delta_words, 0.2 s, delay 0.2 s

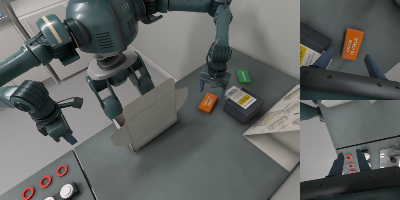R -323 491 274, 0 100 0, 60 0 -80, 33. L 209 613 522, 0 100 -1, -83 1 56, 81. Base. Camera 701, -9 77 63, 99 11 0

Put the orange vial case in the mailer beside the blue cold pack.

R right 0 L left 7 down 52 near 2 tipaway 0 close 6 B500500500
